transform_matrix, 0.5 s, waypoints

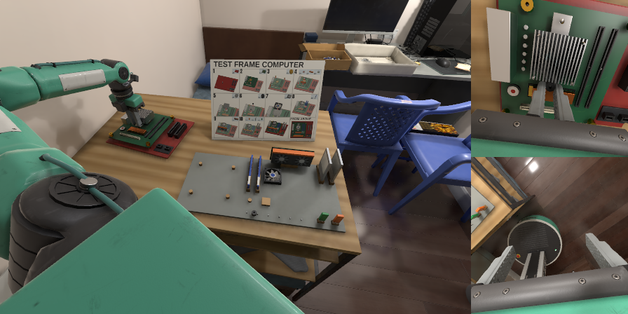R 441 -235 284, 0 0 -100, 0 -100 0, 110. L 369 793 59, 0 0 -100, 35 -94 0, 13. Base. Head 40 47. Camera 114 53 573, 52 44 -73, 64 -77 0
right matrix: 1.000 0.000 -0.002 0.441 0.000 -1.000 0.000 -0.235 -0.002 0.000 -1.000 0.284; gripper: 0.110
left matrix: 0.938 0.348 0.000 0.369 0.348 -0.938 -0.002 0.793 0.000 0.002 -1.000 0.059; gripper: 0.013
base: 0.000 0.000 0.000
head: 0.697 0.822

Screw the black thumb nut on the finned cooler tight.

right matrix: 1.000 0.000 -0.001 0.441 0.000 -1.000 0.000 -0.235 -0.001 0.000 -1.000 0.284
left matrix: 0.970 -0.243 0.000 0.369 -0.243 -0.970 0.003 0.796 -0.001 -0.003 -1.000 0.059; gripper: 0.009
